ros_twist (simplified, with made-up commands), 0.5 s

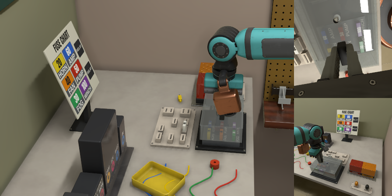R 501 -59 103, 0 0 -100, -99 -11 0, 14. Base. Camera 334 1137 864, 28 -81 -51, -95 -30 -4

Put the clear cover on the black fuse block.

twist: {linear: {x: 0.000, y: -0.001, z: -0.031}, angular: {x: 0.00, y: 0.00, z: 0.00}}
gripper: {position: 0.000}
cmd_vel: {linear: {x: 0.000, y: 0.000}, angular: {z: 0.000}}
